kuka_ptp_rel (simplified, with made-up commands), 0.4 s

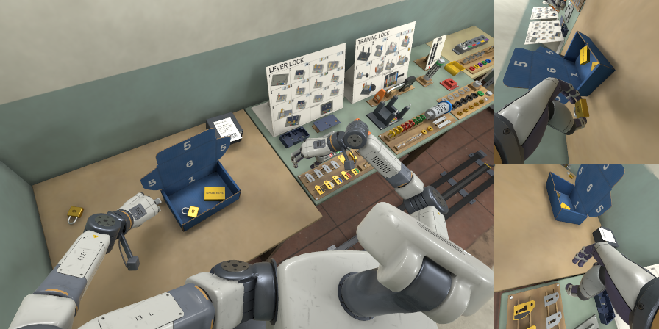R joints 63 34 -56 101 85 -76 -25, 518 -51 112, 2 0 -100, 13 99 1, 46, tips 15 16 124, 24 77 125, 6 78 125, -10 40 67, -21 39 59. L joints 35 135 -72 129 -8 19 57, 307 486 120, 33 27 -90, -64 77 0, 35, tips 15 -21 124, 24 -70 126, 6 -73 124, -10 -42 56, -22 -42 51. Torso joints 621. Base. Camera -4 271 934, 52 -11 -84, -2 -99 12

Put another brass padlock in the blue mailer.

R: PTP_REL {A1 -0.03, A2 0.18, A3 0.06, A4 0.36, A5 -0.01, A6 0.02, A7 0.16}
R: GRIP(46.5)
L: PTP_REL {A1 -17.50, A2 -4.22, A3 21.74, A4 4.30, A5 2.02, A6 -11.45, A7 7.84}
L: GRIP(20.2)
